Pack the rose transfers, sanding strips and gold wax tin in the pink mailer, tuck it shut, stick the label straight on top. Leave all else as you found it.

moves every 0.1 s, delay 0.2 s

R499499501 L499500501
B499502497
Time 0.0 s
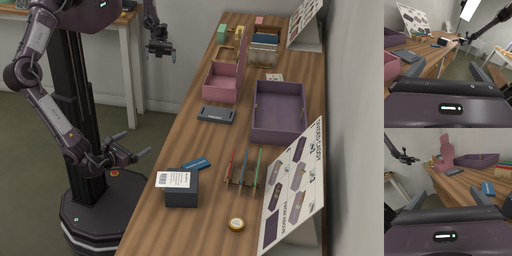C537 R453753567561512578577511438110e373672545 L466740697509507401402481490110e446656784

L499499500 B498509488
B496517475
B495526463
R500498504 B494534453
B492540444
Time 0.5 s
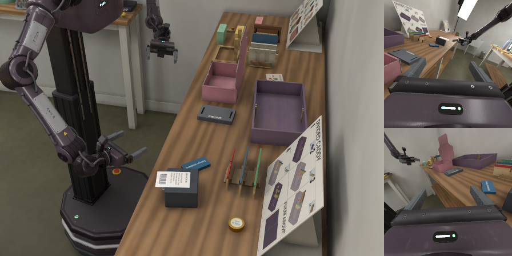C537 R447753569567511574573511433110e365672554 L469740697502507400402481496110e455656787

B491545436
B492549430
B492552426
B491553425
L501500501 B491553425
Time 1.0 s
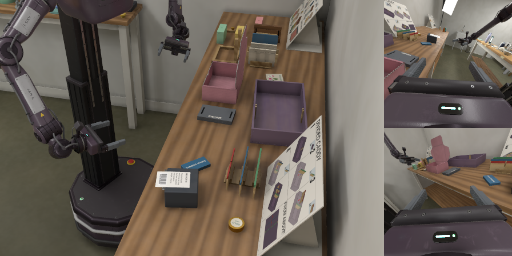C537 R428753584583511555554511417110e345672588 L481740703477507403404481521110e490656792

B491551428
B492547433
B493543439
B493537447
B494529457
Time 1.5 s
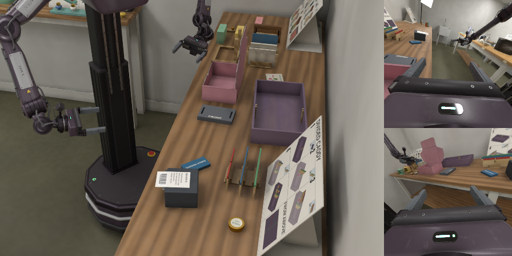C537 R413753604594512531530511405110e334672630 L496740705452507412413481546110e527656788

B495521468
B497514480
hold
hold
hold
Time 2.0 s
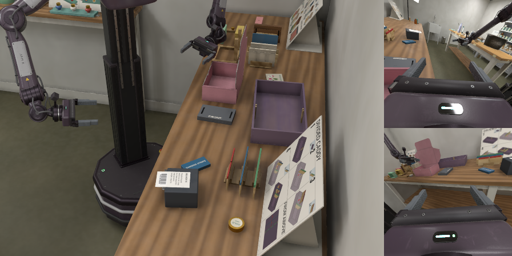C537 R408753613597512521520511403110e332672647 L501740704443507418418480555110e541656784

hold
hold
hold
hold
hold
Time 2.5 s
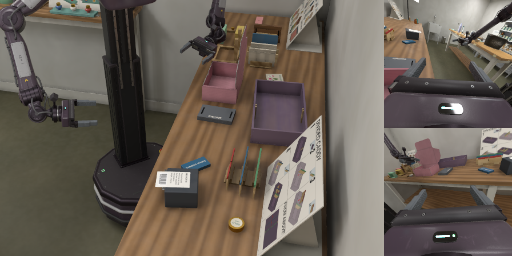C537 R408753612597512521520511403110e332672647 L501740703444507418418481554110e541656784

hold
L509498512500500498500
L520497525500499496500
L529497535501499495500
L533496539501499495500
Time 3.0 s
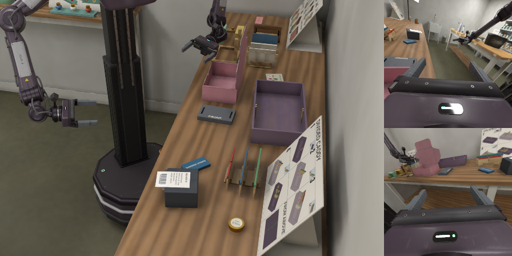C537 R408753612597511521520511403110e332672647 L505740708444509417417483554110e542652783

L535496541500498495500e503495497
L535495541500498494500
L535495540500499494500
L534496541500498495500
L533495540499498495500
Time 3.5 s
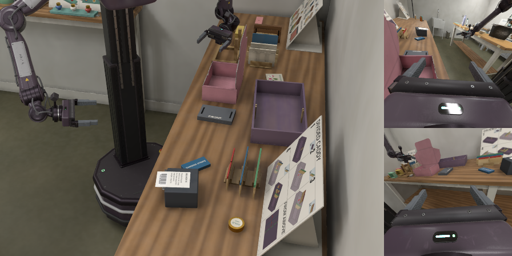C537 R408753613597512521520511403110e332672647 L524737730447517417415491552110e543649783

L532495539500499494500e470516530
L532496538500498494500e459519533
L532497539501498495500e457521529
L534497538501498494500
L537497537502497494500
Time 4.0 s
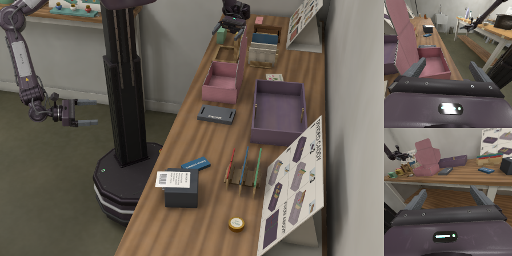C537 R408753613597512521520511403110e332672647 L543735752451523416413500550110e526658798

L542500531503495494500
L547504524504494494500
L550510509507492494500
L549515492510491495500
L544519476511490496500
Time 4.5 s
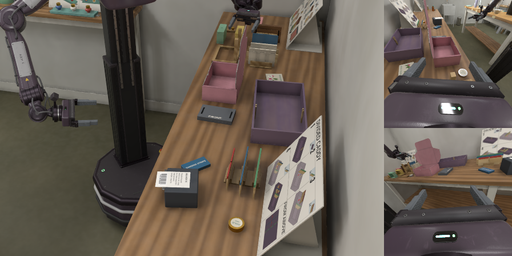C537 R408753613597512521520511403110e332672646 L566737766463535414409506542110e524666795

L537521465511489497500e525489483
L530521460511489498500
L525521457511489499500
L523521457510489499500
L523521458510489499500
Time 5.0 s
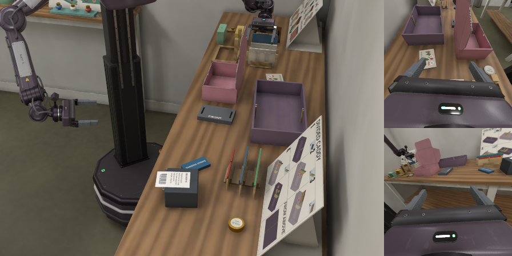C537 R408753613597512521520511403110e332672647 L586748747480553417403503525110e539660784

L522521458511489500500
L522520458511490499500
L519518462510491499500
L515515468509493500500
L509508481506496500500
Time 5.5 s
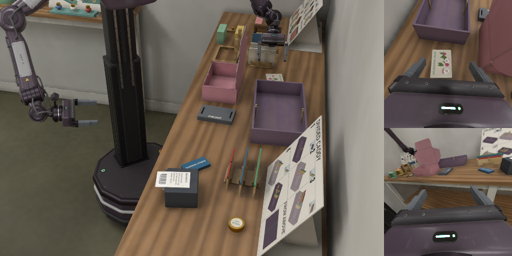C537 R408753612597512521520511403110e332672647 L599760724495567426400500506110e548652775

L502502493
hold
hold
hold
hold
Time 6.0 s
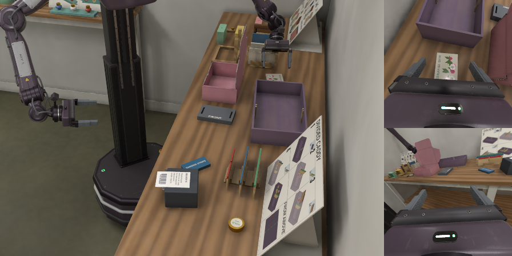C537 R408753613597512521520511403110e332672647 L601762719498571429400500503110e548653773

hold
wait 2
L498498501
hold
hold
L499510496
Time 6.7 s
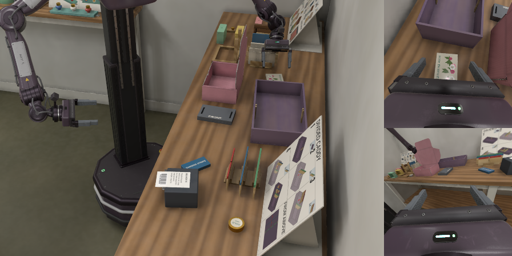C537 R408753613597512521520511403110e332672647 L601762719498571429400500503110e548652773

L499521489
L498529483
L499531482
L498527483
L498520486
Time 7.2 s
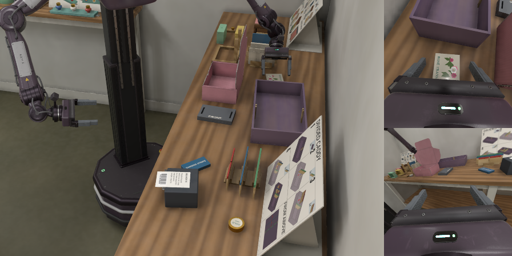C537 R408753613597512521520511403110e332672647 L601774712497571429400499503110e546666767

L499510493
hold
hold
hold
L499499500
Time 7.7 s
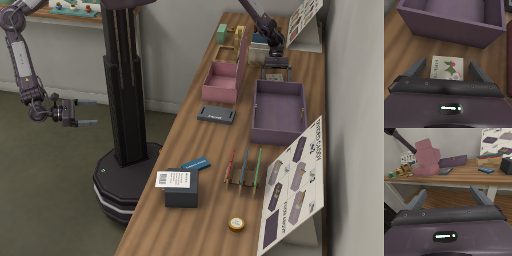C537 R408753613597512521520511403110e332672647 L601779708498571429400500503110e545672762

hold
L499499500500500500463
hold
hold
hold
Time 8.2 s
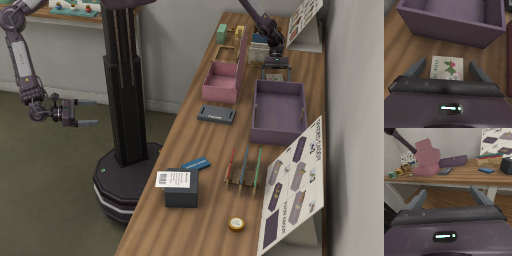C537 R408753612597512521520511403110e332672647 L601779708498571429400500503108e545671762

hold
hold
L499497501
L499485504
L499470504
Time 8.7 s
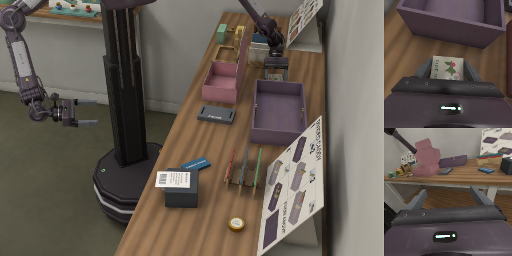C537 R408753613597512521520511403110e332672647 L601779708498571429400500503078e546671763

L496462498500499500500
L493460488499499500500
L490459476498498500500
L488459468498498500500
L486459465499498500500
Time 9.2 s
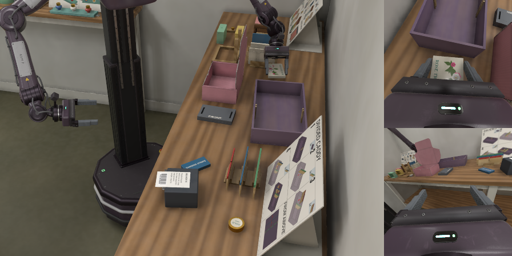C537 R408753613597512521520511403110e332672647 L600762705499570429400500501078e549655771

L486459465499498500500
L486461466498498500500
L486461465498497499500
L485462464499497499500
L484464465499498500500
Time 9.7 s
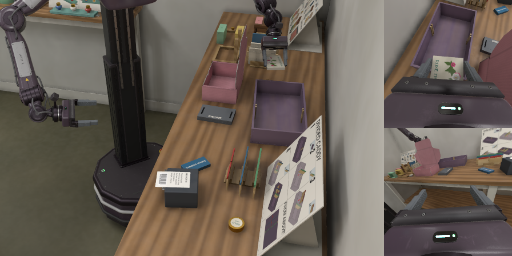C537 R408753612597512521520511403110e332672647 L593741686503569427400500496078e551637772

L485468468498498500500
L486473470498497500500
L484473468498497500500
L479472464498497500500
L474474462498496500500
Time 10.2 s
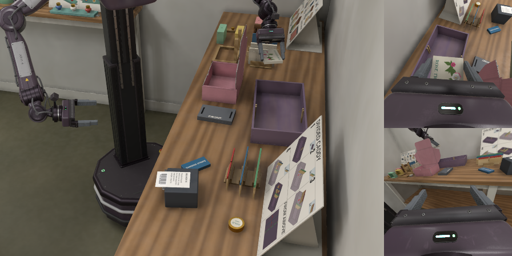C537 R408753612597512521520511403110e332672647 L584722665508566426400501490078e551630772

L471477461498495500500
L466482463498495499500
L461489467498495499500
L457498473497495500500
L456504478497495500500e496544487
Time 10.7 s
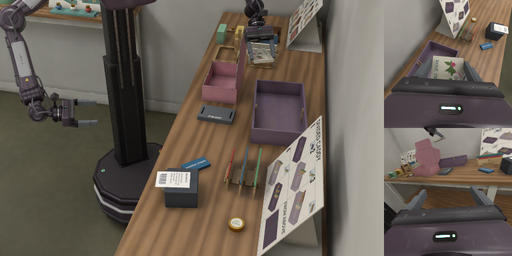C537 R408753612597512521520511403110e332672647 L569712645514564424402501482078e552640770

L459508486498496500500e495538489
L463513494498497500500
L461517498498497499500
L456523502498496500500
L454525505498496500500
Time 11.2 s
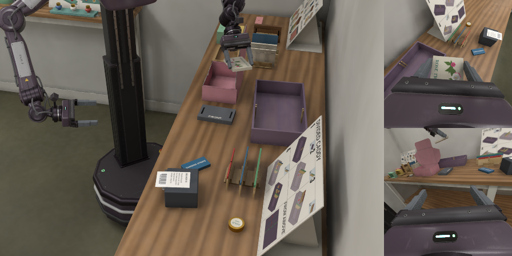C537 R408753612597512521520511403110e332672647 L545717636521560423403501474078e549662764

L454526507498497500500
L455528509498497500500
L458528511
L463524511499498499500
L470519509499498499500
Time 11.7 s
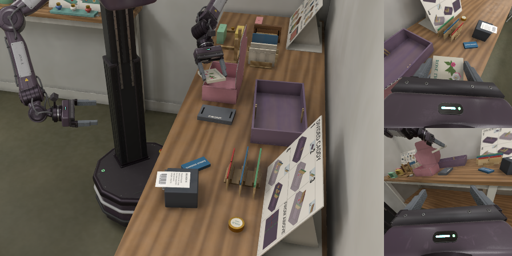C537 R408753612597512521520511403110e332672647 L520733639525559423405500468078e540680762

L484511506
hold
hold
L501499502
hold
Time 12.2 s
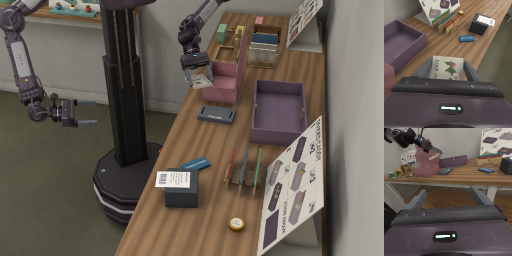C537 R408753612597511521520511403110e332672647 L512738641527558423406500467078e535686761

hold
L500499501
hold
L501500501
L502500501
hold
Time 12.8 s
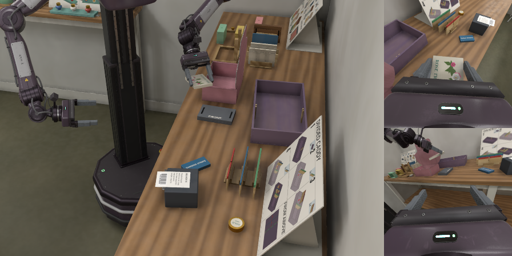C537 R408753612597511521520511403110e332672647 L512738641527558423406500467078e535686761

hold
hold
B500500503
B498499510
B496499520
B494498531
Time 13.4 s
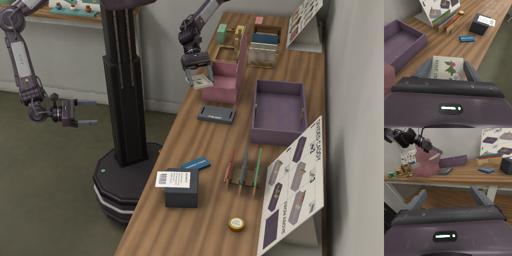C537 R408753612597511522521511403110e333672646 L512738642528558423406500466078e534686763

B493497541
B491496551
B490496559
B489496565
B488495570
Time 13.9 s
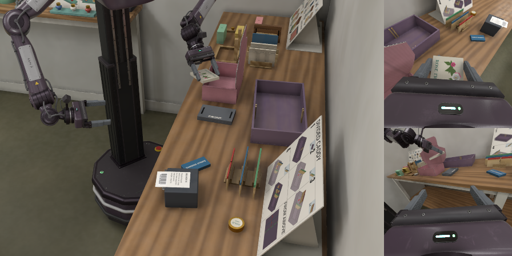C537 R421753613593511534533511406110e341672637 L520738656537558427411500455078e527686778

B487495574
B487495577
B486495578
B486494577
B487494575
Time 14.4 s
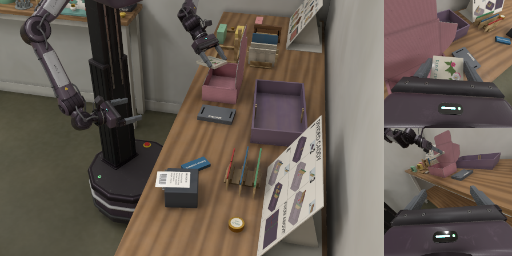C537 R449753622579511560559511420110e369672620 L531738693557558442429500430078e498686814

B488495571
B489496566
B490496559
B491496552
B492497543
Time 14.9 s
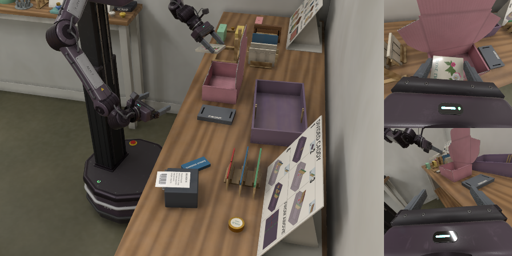C537 R471753637560511579579511439110e394672613 L531738727571558459450500413078e468686834

B494498533
B496499523
B498499512
hold
hold
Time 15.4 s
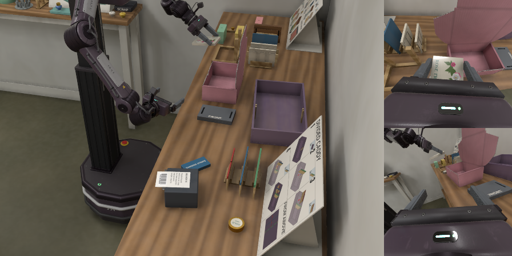C537 R480753646549511587586511450110e405672612 L528738743576558469462500407078e453686840

hold
hold
hold
L505503488500498502500
L512508474501496504500
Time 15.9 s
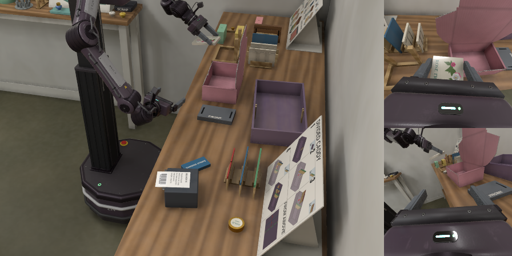C537 R480753646549511587586511450110e405672612 L528738743576558469462500407078e453686840

L517511463502494506500
L519513458502493507500
L519514455502494507500
L519515458502494506500
L523522467501495505500
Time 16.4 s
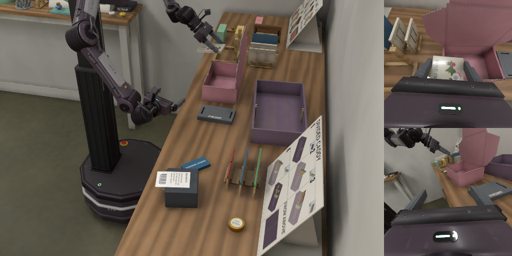C537 R481753646549512587586511450110e405672612 L537744726572565478471500404078e461701815

L525531477501497504500
L523538488e501506465
L519542495500500502500
L512543499500500503500
L507540501500500504500
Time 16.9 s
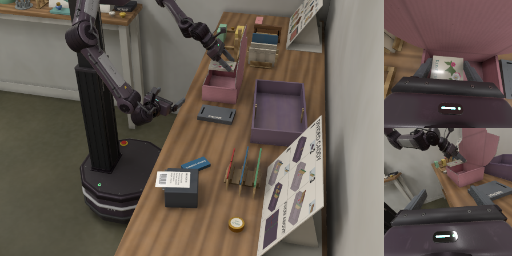C537 R480753646549511587586511450110e404672612 L550761711568571485478501402078e465704793

L502533502
L500523502
L499511502
L499503503
hold
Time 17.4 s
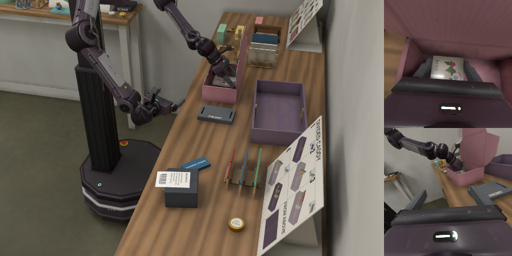C537 R480753646549511587586511450110e404672612 L553778710565574485478500402078e466704785

hold
hold
L499500502500500500514
hold
hold
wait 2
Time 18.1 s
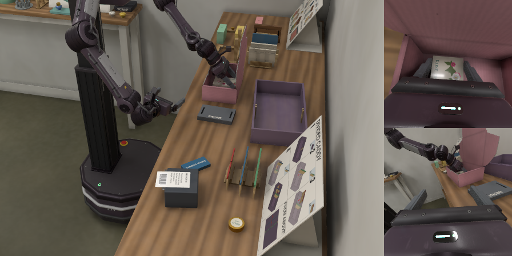C537 R480753646549511587586511450110e404672612 L553779710566574485478500403082e466704786

hold
R504497505499504502500 L499492500
R512494512496512505500 L499479500
R519491519493519507500 L497470502e498501510
R524488523492524508500 L493466504499500497500e497501514
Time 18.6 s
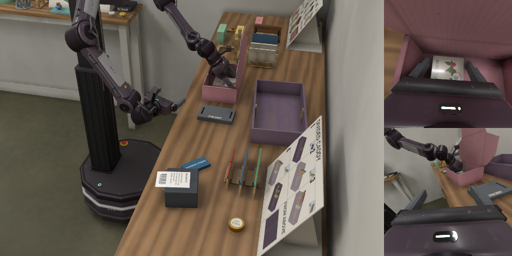C537 R482753647552514584583512446110e401670611 L553777710566574485478500403092e466704788

R526486523492527509500 L487464506499500494500e497500520
R527486522492527510500 L479463507498500491500e498498525
R526486522492527510500 L475464513498501490500e497496531
R525486522492527510500 L474467522498503491500
R524486522492527509500 L476472530498504493500
